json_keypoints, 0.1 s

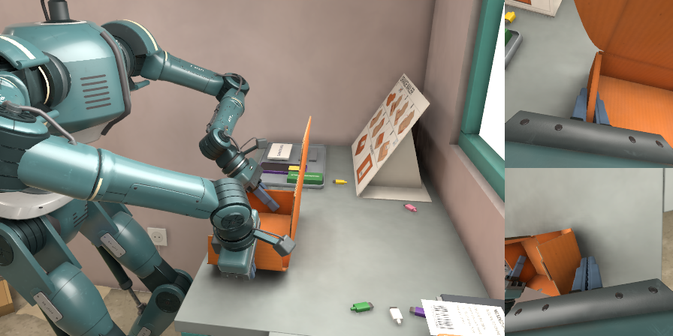R 476 -192 44, 3 47 -88, 2 -88 -47, 2. L 465 112 28, 69 3 -72, 4 -100 0, 9. Base. Camera 646 -848 519, -22 90 -37, 97 23 -1
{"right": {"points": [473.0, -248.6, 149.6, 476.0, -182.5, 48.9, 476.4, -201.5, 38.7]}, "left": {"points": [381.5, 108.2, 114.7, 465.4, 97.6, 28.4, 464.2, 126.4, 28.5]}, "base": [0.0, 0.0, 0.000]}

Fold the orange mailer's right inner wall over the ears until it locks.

{"right": {"points": [464.4, -249.8, 151.4, 473.5, -159.4, 70.0, 474.5, -194.0, 43.4]}, "left": {"points": [379.7, 109.0, 104.6, 465.6, 103.2, 20.4, 464.8, 123.1, 20.5]}, "base": [0.1, 0.0, 0.000]}
